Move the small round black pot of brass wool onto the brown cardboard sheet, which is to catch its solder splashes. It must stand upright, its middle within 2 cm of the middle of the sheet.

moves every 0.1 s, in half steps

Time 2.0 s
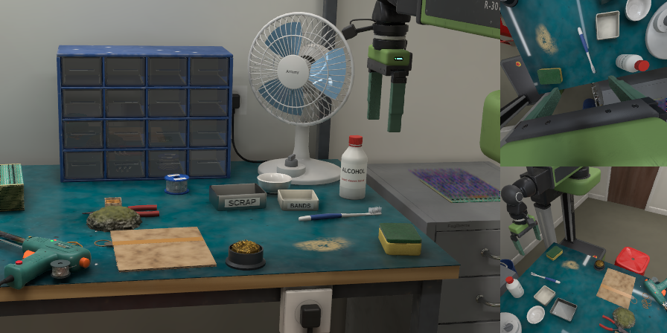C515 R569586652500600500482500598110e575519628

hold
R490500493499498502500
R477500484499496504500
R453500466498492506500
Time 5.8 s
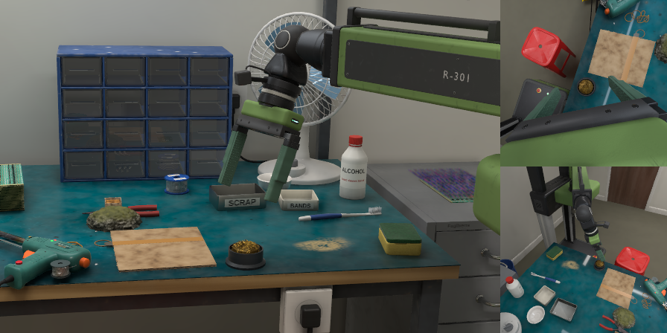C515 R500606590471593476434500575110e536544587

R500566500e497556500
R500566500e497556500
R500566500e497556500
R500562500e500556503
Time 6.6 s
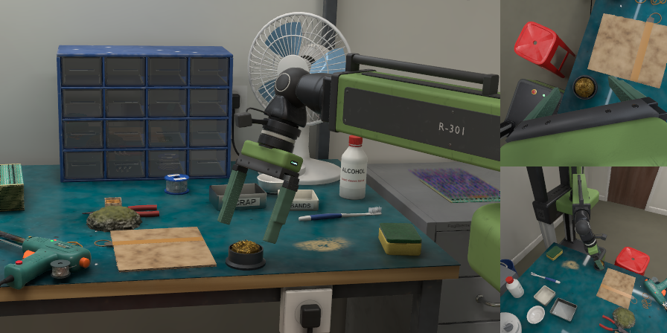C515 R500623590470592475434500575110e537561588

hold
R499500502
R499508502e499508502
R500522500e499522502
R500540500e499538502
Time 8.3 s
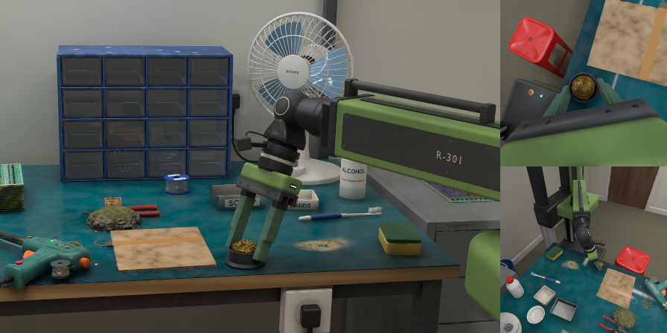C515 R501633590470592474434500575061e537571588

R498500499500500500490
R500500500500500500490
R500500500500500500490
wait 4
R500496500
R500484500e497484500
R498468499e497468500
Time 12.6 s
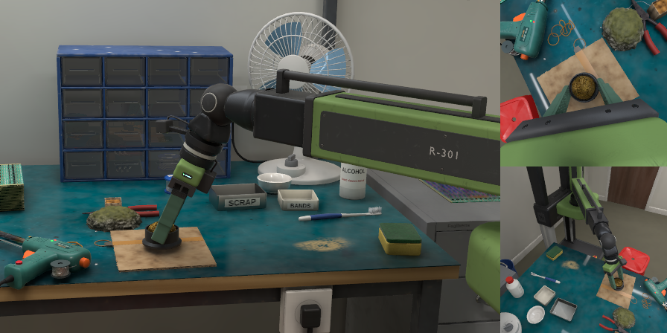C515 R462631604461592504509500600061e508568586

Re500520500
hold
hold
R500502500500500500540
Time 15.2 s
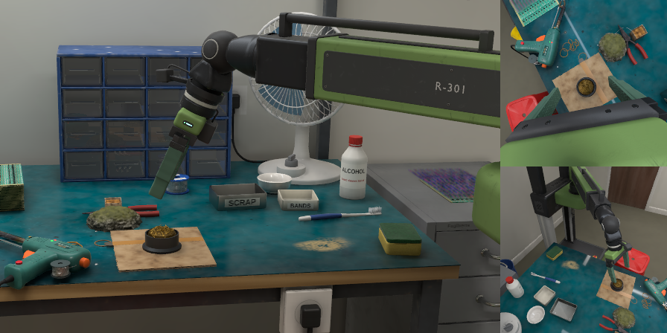C515 R462607604461592504509500600110e508545586

hold
hold
hold
hold
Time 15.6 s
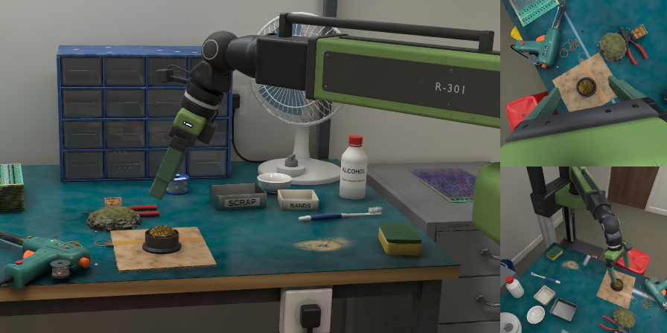C515 R462607604461592504509499600110e508545586

hold
hold
hold
hold
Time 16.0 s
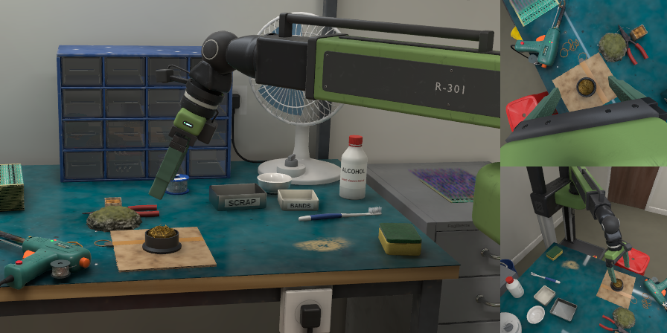C515 R462607604461592504509499600110e508545586

done
